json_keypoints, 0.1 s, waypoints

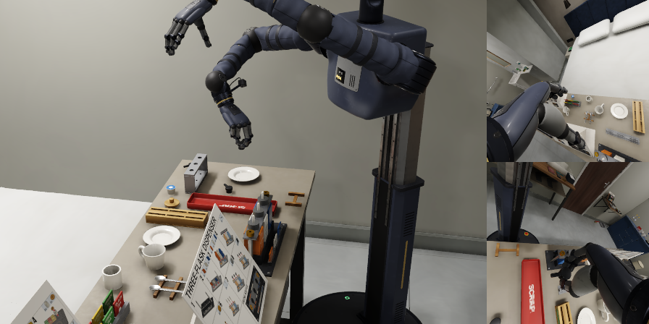R 364 -253 272, -1 -1 -100, -24 97 -1, 20, tips 14 30 124, 24 65 125, 6 65 124, -10 43 56, -22 42 51. L 590 -110 676, 0 0 -100, -100 0 0, 96, tips 15 12 123, 21 -106 124, 4 -106 125, -13 -107 122, -28 -104 102. Base. Camera 1231 1522 1183, -40 -80 -45, -89 45 -2
{"right": {"points": [365.4, -251.9, 391.8, 369.1, -272.2, 272.0, 359.5, -233.9, 271.7], "thumb": [14.2, 30.0, 123.6], "index": [23.9, 64.5, 125.0], "middle": [5.8, 64.6, 124.3], "ring": [-10.2, 42.6, 55.6], "little": [-21.7, 41.6, 50.5]}, "left": {"points": [590.2, -109.9, 796.4, 532.2, -109.8, 676.5, 648.2, -109.7, 676.4], "thumb": [15.0, 12.0, 123.1], "index": [21.1, -105.7, 124.2], "middle": [4.0, -106.2, 125.3], "ring": [-12.6, -106.9, 121.5], "little": [-28.2, -104.4, 102.2]}, "base": [0.0, 0.0, 0.000]}

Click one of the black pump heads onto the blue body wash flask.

{"right": {"points": [367.1, -215.0, 375.7, 365.5, -228.2, 255.7, 367.9, -203.1, 255.6], "thumb": [16.4, 46.1, 118.5], "index": [22.8, 54.6, 122.2], "middle": [6.2, 58.4, 122.0], "ring": [-10.5, 42.1, 56.0], "little": [-21.3, 41.6, 50.6]}, "left": {"points": [590.3, -109.4, 795.5, 532.3, -109.4, 675.5, 648.3, -109.3, 675.5]}, "base": [0.0, 0.0, -0.001]}
